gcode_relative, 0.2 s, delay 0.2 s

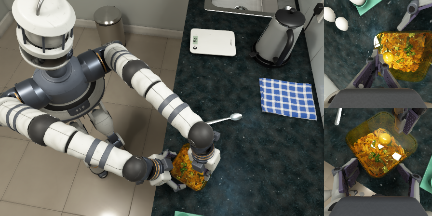R 531 162 940, 15 56 -81, 97 -26 0, 99. L 601 235 976, 25 10 -96, -90 -35 -27, 0. Camera 693 -20 1766, -42 30 -86, 58 81 0

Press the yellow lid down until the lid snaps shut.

T1 G91 G1 X0.0 Y0.0 Z0.0 A0.0 B0.0 C0.0 S99.1
